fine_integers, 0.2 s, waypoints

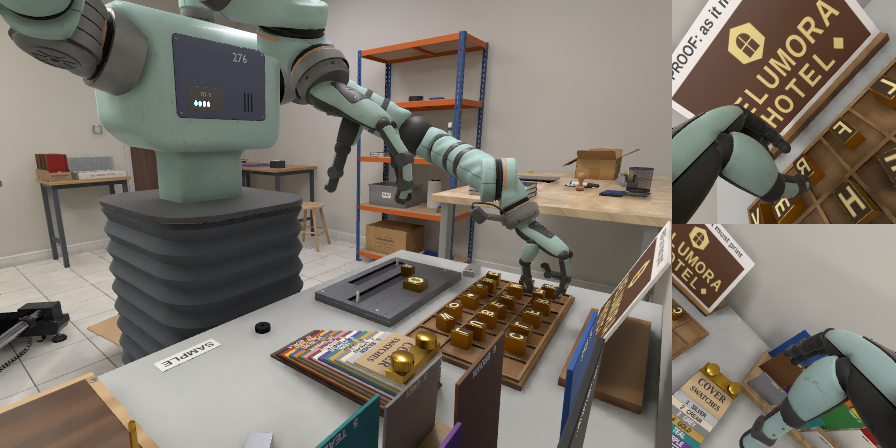R 467 -86 250, 0 0 -100, 100 0 0, 81, tips 13 -10 103, 18 89 104, 3 90 105. L 587 264 53, 0 0 -100, -100 4 0, 18, tips 13 -18 105, 13 -61 105, 6 -36 62. Base. Camera 713 -421 303, -64 74 -22, 76 65 0
46728,-8572,25037,-22205,-22213,43,8060,1259,-1033,10330,1784,8898,10428,338,8962,10528,58666,26415,5349,21802,-22611,58,1800,1305,-1794,10452,1260,-6076,10531,559,-3631,6220,0,0,0

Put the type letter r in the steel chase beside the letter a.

46718,-8578,25041,-22203,-22212,57,8060,1258,-1031,10331,1785,8896,10429,337,8961,10529,58734,26384,3560,21820,-22620,55,1853,1285,-1776,10452,1261,-6103,10533,556,-3634,6157,2,-4,0
